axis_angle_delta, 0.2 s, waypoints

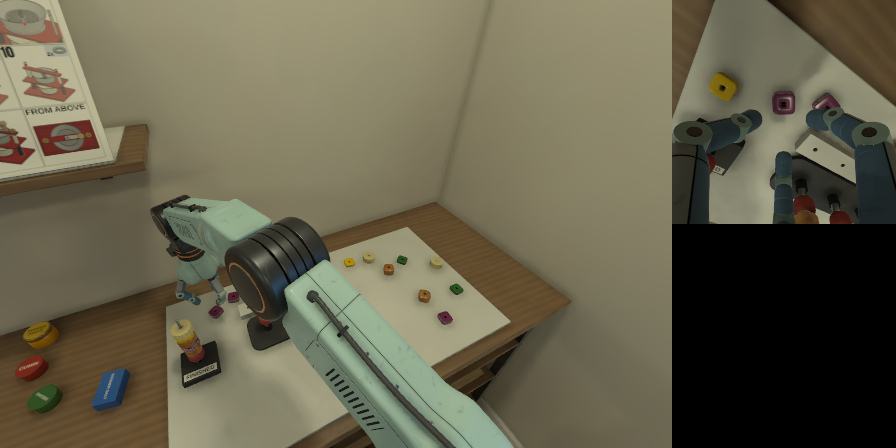R 618 259 93, 0 0 -100, 7 -100 0, 48, tips 0 -32 146, 28 16 147, -28 16 147. Base. Camera 48 173 695, 71 -35 -61, -44 -90 0

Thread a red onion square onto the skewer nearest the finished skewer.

position: 0.1 0.3 -0.7; rotation: 0.23 -0.35 0.91 1.1; thumb: 0.0 0.0 0.0; index: 0.0 0.0 0.0; middle: 0.0 0.0 0.0
base: 0.0 0.0 0.0
